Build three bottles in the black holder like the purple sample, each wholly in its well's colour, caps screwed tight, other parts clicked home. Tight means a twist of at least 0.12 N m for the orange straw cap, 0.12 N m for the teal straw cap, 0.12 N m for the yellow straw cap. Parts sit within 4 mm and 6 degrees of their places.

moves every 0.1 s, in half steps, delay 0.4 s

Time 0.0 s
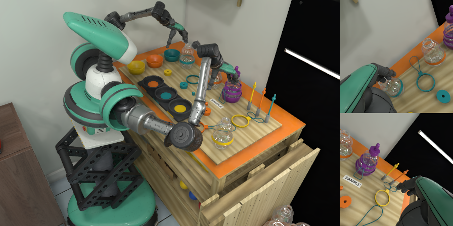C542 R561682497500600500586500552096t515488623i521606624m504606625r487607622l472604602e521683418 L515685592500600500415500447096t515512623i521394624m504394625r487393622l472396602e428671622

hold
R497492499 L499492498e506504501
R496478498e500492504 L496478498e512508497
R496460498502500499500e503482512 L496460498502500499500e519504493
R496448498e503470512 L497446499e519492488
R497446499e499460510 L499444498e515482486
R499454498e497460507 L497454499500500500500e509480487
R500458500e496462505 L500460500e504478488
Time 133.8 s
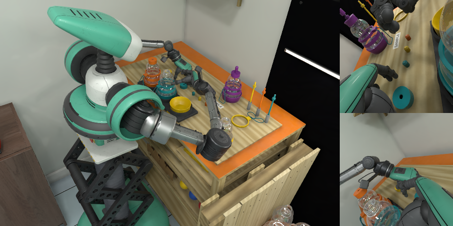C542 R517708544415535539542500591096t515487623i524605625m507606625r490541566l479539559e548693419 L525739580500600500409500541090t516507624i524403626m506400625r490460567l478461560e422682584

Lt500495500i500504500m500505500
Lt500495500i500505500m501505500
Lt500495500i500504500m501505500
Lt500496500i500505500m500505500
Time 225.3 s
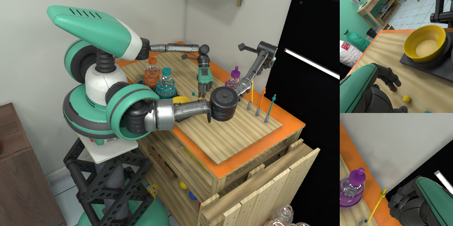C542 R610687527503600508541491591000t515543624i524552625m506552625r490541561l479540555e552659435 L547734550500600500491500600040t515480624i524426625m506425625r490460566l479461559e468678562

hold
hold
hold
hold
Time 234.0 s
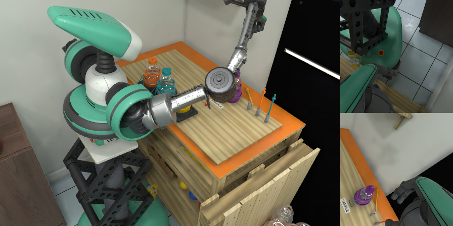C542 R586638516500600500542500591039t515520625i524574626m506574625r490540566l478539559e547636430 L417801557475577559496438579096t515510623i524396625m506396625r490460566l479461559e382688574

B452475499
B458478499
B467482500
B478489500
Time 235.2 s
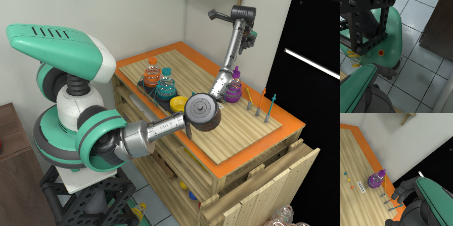C542 R569638483500600500542499591039t515520625i524574626m506574625r490540566l478539559e530636397 L401801524475577559497438579096t515510623i524396625m506396625r490460566l479461559e365688541

hold
hold
hold
R499502498 L499502498
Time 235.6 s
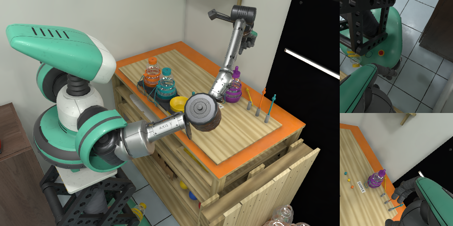C542 R569637482500600501542499591039t515520625i524574626m506574625r490540566l478539559e530636397 L401800524475577559496438578096t515510623i524396625m506396625r490460566l479461559e365688541

R500512500e507524507 L499510498e500512500
R503524501e513544513 L499522498e498524501
R504538502e515560516 L499534498e499534503
R504544502e517564515 L501540502e502540503
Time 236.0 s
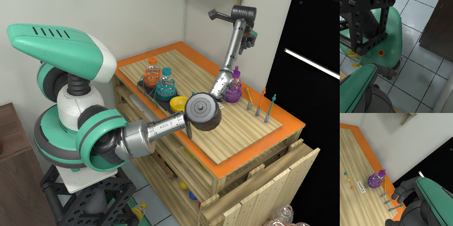C542 R569638483500600500542499591039t515520625i524574626m506574625r490540566l478539559e530636397 L401801524475577559497438579096t515510623i524396625m506396625r490460566l479461559e365688541

R503552501498500501500e520572513 L498548501498500501500e504548502
R502558499e521574511 L497554499e504552502
R500554500e518570510 L499552498e505552504
R500552500e518568510 L500550500e506550506
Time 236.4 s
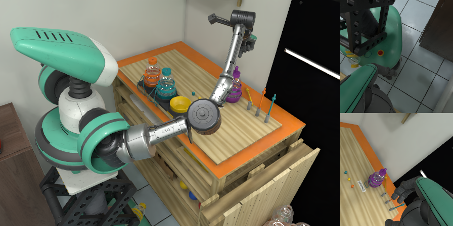C542 R569642483500600501542499591039t515520625i524574626m506574625r490540566l478539559e532644399 L401805524475577559497438579096t515510623i524396625m506396625r490460566l479461559e365693541

R501546502e516564511 L500546500e507546507
R501546502e516562511 L500546500e507546507
R500546500e516562511 L500546500e507546507
R499548498e516564511 L497546499e507546507
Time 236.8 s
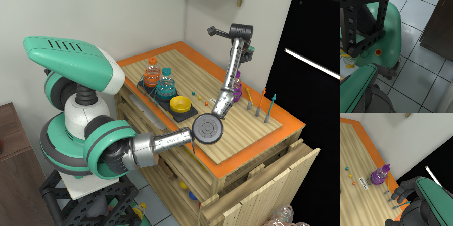C542 R570654483500600500542500591039t515520625i524574626m506574625r490540566l478539559e536658401 L400816524474577558497439579096t515510623i524396625m506396625r490460566l479461559e366703542

R500546500e517562513 L500546500500500500500e507546507
R500544500e516558514 L499544498e508544509
R500544500e516558514 L500544500e508544509
R500544500499500503500e517560513 L501544502e508542509
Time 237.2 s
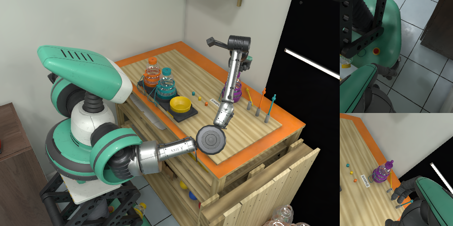C542 R570664484500600500542500591039t515520625i524574626m506574625r490540566l478539559e540672403 L400825523474577558497439579096t515510623i524396625m506396625r490460566l479461559e367712543

R500542500e517558515 L500542500e509542511
R500542500e517560515 L499542498e510542512
R499544498e518564514 L500544500e510544512
R499548498e520566516 L498548501e512548511
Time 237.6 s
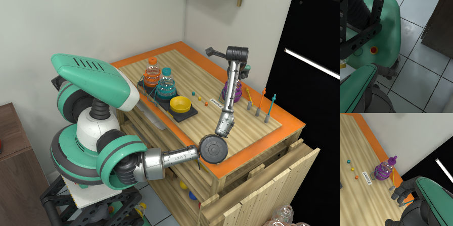C542 R570673484500600500542500591039t515520625i524574626m506574625r490540566l478539559e544684405 L400835523474577558497439579096t515510623i524396625m506396625r490460566l479461559e369721545

R499544498e519566519 L498548501e513546513
R499540498e518564522 L500544500e514544515
R496538498501500497500e517560523 L504540502502500499500e515542516
R496532498e516556525 L503536501e515536516
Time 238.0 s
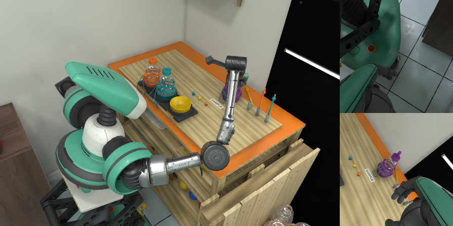C542 R570681484499600500542501591039t515520625i524574626m506574625r490540566l478539559e547697408 L400843523474577558497439579096t515510623i524396625m506396625r490460566l479461559e371730547

R495520496e513542525 L501526502e514526515
R495508496e507524519 L501514502e508514509
R495498496e501510513 L501506502502500499500
Re499500506
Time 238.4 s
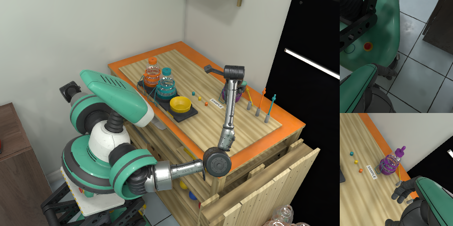C542 R570692483500600500542500591039t515520625i524574626m506574625r490540566l478539559e551710412 L400853523474577558497439579096t515510623i524396625m506396625r490460566l479461559e373739550

R499502498500500500500
hold
hold
R501502502 L510504496496496500500
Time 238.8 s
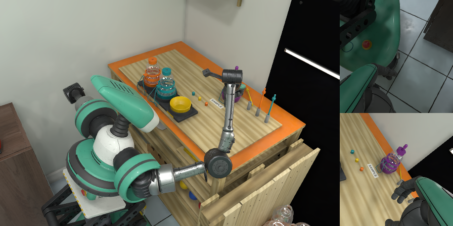C542 R569694483500600500542500591039t515520625i524574626m506574625r490540566l478539559e553716416 L401856524475577559497438579096t515510623i524396625m506396625r490460566l479461559e376742553

L520508494492490498500
L533512493488482496500
L544516491485478495500
L553520490482474495500
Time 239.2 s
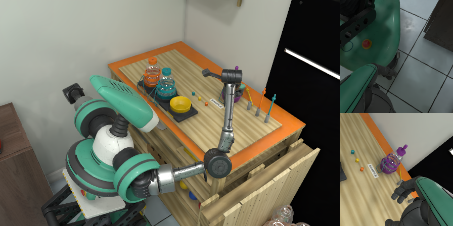C542 R569694483500600500542499591039t515520625i524574626m506574625r490540566l478539559e553716416 L401857524475576559496438578096t515510623i524396625m506396625r490460566l479461559e375743552

L559522489480472494500
L559522489477470493500
L559522489477470493500
L559522489479470492500
